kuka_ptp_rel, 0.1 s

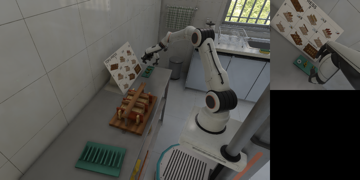R joints 45 43 72 30 61 -103, 664 -407 97, 7 2 -100, 96 27 7, 32, tips 22 29 161, 22 103 162, 9 62 105, -14 57 94, -30 55 85. Torso joints 499. Base. Camera 137 736 799, 40 -67 -63, -86 -51 0

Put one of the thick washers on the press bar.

PTP_REL {A1 -0.19, A2 0.08, A3 0.20, A4 -0.17, A5 0.26, A6 -0.73}
GRIP(23.1)
SET_thumb({thumb_x 1.3, thumb_y 4.4, thumb_z -3.0})
